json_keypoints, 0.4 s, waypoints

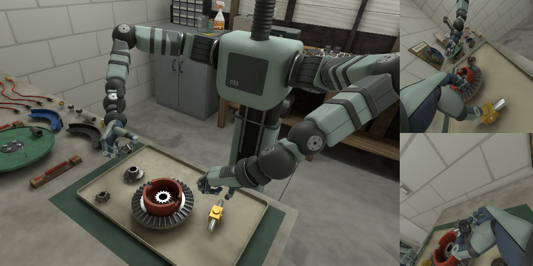R 566 -129 149, 5 97 -22, 97 -10 -23, 22, tips 14 15 91, 13 63 92, 5 38 53, -8 36 47. L 509 122 100, -7 -16 -99, -29 95 -13, 47, tips 13 -10 105, 20 -70 106, 6 -69 105, -8 -34 56. Base. Camera 916 317 572, -71 -44 -55, -55 83 5
{"right": {"points": [560.1, -245.8, 175.6, 545.3, -126.7, 154.4, 586.3, -130.9, 144.6], "thumb": [13.6, 15.3, 90.7], "index": [13.5, 62.7, 91.7], "middle": [5.3, 37.7, 53.0], "ring": [-8.3, 36.0, 47.5]}, "left": {"points": [517.2, 141.1, 218.1, 499.2, 154.0, 95.5, 518.6, 90.6, 104.2], "thumb": [12.6, -9.8, 104.6], "index": [19.9, -69.7, 105.6], "middle": [5.8, -69.0, 105.5], "ring": [-8.3, -33.9, 55.5]}, "base": [0.0, 0.0, 0.000]}

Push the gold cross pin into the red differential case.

{"right": {"points": [559.7, -244.8, 176.8, 552.3, -126.5, 153.9, 578.6, -129.2, 147.5], "thumb": [13.5, 22.2, 89.7], "index": [14.5, 54.9, 88.9], "middle": [5.3, 37.8, 52.9], "ring": [-8.2, 36.1, 48.2]}, "left": {"points": [510.8, 131.9, 192.3, 504.6, 164.3, 72.2, 518.5, 98.9, 72.4], "thumb": [12.7, -9.8, 104.7], "index": [19.9, -69.5, 105.6], "middle": [5.8, -69.1, 105.5], "ring": [-9.1, -33.9, 55.6]}, "base": [-0.1, 0.0, 0.000]}
